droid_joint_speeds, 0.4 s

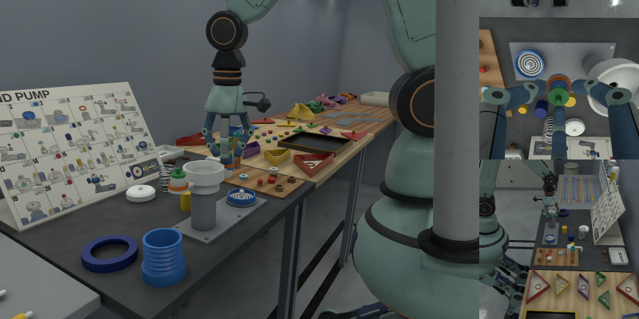R joints -17 5 126 -5 40 -39, 327 104 153, -1 -1 -100, 50 87 -1, 37, tips 0 -27 147, 23 13 146, -23 13 147. Torso joints 213. Base. Camera -79 701 376, 50 -81 -31, -84 -54 4

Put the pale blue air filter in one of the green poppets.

[0.05, -0.16, -0.11, 0.02, 0.29, -0.05, 0.74, 0.000, 0.000, 0.000, 0.000, 0.000, 0.000, 0.000, 0.000, 0.000, 0.000, 0.000, 0.000, 0.000]
